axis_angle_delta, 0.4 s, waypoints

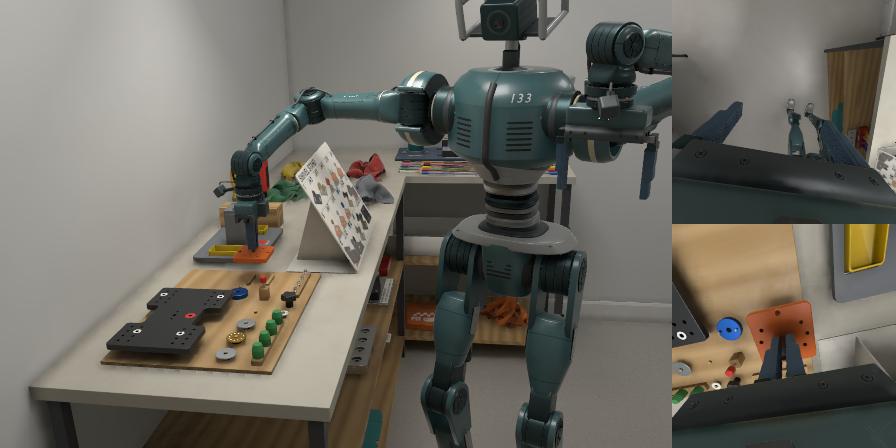R 361 -531 104, 0 -1 -100, -90 -43 0, 7. L 476 325 392, 0 0 -100, 0 -100 0, 110. Base. Camera 1488 565 673, -76 -56 -32, -58 81 -4

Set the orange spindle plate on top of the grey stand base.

right position: -7.4 -11.9 8.7; rotation: -0.33 0.83 -0.45 0.1; gripper: 0.0
left position: 0.0 0.0 0.0
base: 0.0 0.0 0.0
